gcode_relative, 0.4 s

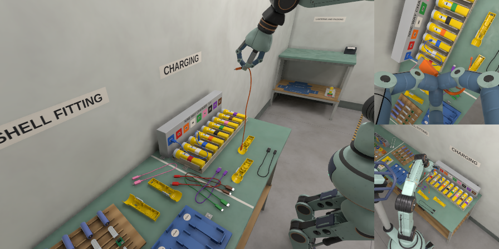R 469 176 452, 41 -5 -91, -90 13 -41, 0, tips 0 -6 131, 7 4 133, -8 4 133. Base. Camera 198 924 679, 51 -68 -53, -81 -58 -4

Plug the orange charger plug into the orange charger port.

G4 P0
